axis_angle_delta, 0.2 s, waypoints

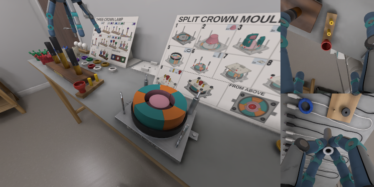R 151 -681 202, 0 -1 -100, -62 78 0, 8, tips 0 -10 123, 12 0 123, 0 12 123, -10 0 123. L 504 313 219, 0 -1 -100, 74 -67 0, 126, tips 0 73 123, 73 0 123, 0 -72 124, -73 0 123. Base. Head 11 38. Camera 160 17 250, 77 16 -62, 20 -98 0

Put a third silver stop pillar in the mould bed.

right position: 2.1 4.9 0.5; rotation: 0.23 -0.23 0.95 1.7; gripper: 0.0; thumb: 0.0 2.1 -1.5; index: -3.0 0.0 -2.2; middle: 0.0 -3.0 -2.2; ring: 3.0 0.0 -2.4
left position: 0.0 0.0 0.0; thumb: 0.0 0.0 0.0; index: -0.1 0.0 0.0; middle: 0.0 -0.1 0.0; ring: 0.0 0.0 0.0
base: 0.0 0.0 0.0
